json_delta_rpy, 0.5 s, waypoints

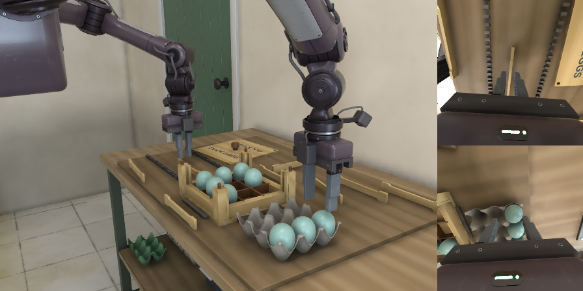R 501 -335 104, 0 0 -100, -10 -99 0, 52. L 486 199 65, 0 0 -100, 100 -6 0, 16. Base. Camera -20 -838 416, 50 82 -28, 85 -52 -3

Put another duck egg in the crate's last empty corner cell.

{"right": {"position": {"x": -0.6, "y": -9.1, "z": -1.6}, "rotation": {"roll": -0.1, "pitch": 0.0, "yaw": 3.5}}, "left": {"position": {"x": 0.3, "y": 0.8, "z": -0.1}}, "base": {"forward": 0.0, "left": -0.1, "turn_left": 0.0}}
